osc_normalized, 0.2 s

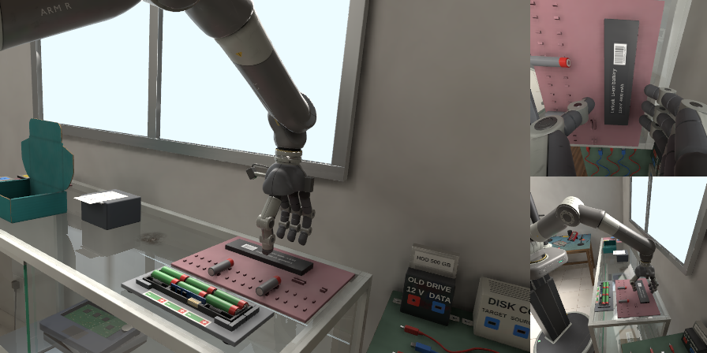R 705 229 57, 0 0 -100, 85 53 0, 81, tips 0 -53 176, 30 51 178, 0 50 178, -30 50 178. Base. Camera 315 -473 352, 43 88 -19, 90 -42 8

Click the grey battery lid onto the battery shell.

[-0.029, 0.039, -0.001, 0.000, 0.000, 0.000, -0.06, 0.000, 0.000, 0.000, 0.000, 0.000, 0.000, 0.000, 0.000, 0.000, 0.000, 0.000, 0.000, 0.000, 0.000, 0.000]
